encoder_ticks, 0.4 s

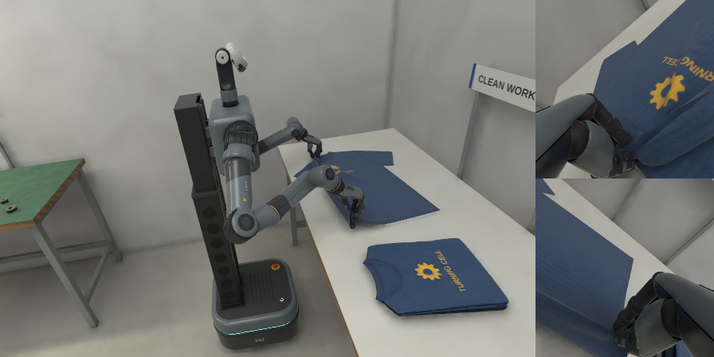R joints -16 58 -16 138 17 -62 48, 455 -272 888, 8 1 -100, 100 2 8, 0, tips 15 38 123, 24 50 125, 6 51 124, -13 48 121. L joints -16 13 -2 129 10 -75 6, 449 305 839, 1 0 -100, -100 -1 -1, 1, tips 12 -36 124, 24 -51 125, 6 -55 126, -13 -49 122. Torso joints 661. Base. Camera 86 -1243 1655, 5 86 -51, 99 -12 -11
1871,2703,1867,3614,2240,1337,2589,0,15,38,123,24,50,125,6,51,124,-13,48,121,1866,2198,2027,3517,2159,1191,2118,1,12,-36,124,24,-51,125,6,-55,126,-13,-49,122,661,0,0,2048

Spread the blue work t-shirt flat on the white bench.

1871,2703,1868,3614,2240,1337,2589,0,21,72,105,22,29,114,6,42,119,-13,48,121,1930,2201,2019,3456,2152,1189,2132,0,22,-74,105,22,-27,113,6,-41,119,-12,-48,121,661,0,0,2047
